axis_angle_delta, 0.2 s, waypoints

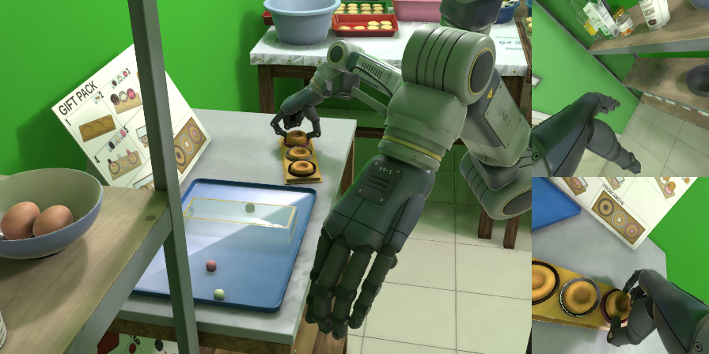R 228 -610 22, 0 0 -100, 79 -62 0, 29, tips 17 17 108, 16 77 108, 6 45 62, -10 43 56, -22 42 51. L 593 207 303, 0 0 -100, -94 -34 0, 96, tips 15 12 123, 21 -106 124, 4 -106 125, -13 -107 122, -28 -104 102. Base. Camera 881 632 726, -36 -79 -50, -90 43 -4

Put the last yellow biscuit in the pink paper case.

right position: 0.1 0.0 -0.2; rotation: -0.99 0.15 -0.04 0.1; gripper: 2.6; thumb: 0.0 0.1 0.0; index: 0.0 0.0 0.0; middle: 0.0 -0.1 0.1; ring: 0.0 0.0 0.0; little: 0.1 -0.1 0.1
left position: 0.0 0.0 0.0
base: 0.0 0.0 0.0
